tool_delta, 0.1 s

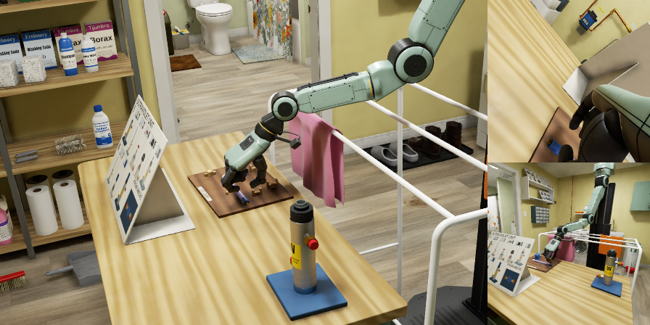R -59 772 1498, -7 98 19, -93 0 -36, 16, tips 22 32 129, 23 81 130, 8 52 90, -13 48 79. Camera 830, -3 42 91, 100 8 0

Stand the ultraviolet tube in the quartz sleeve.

R502500520500500501499t500500500i500499500m500499500r500500500
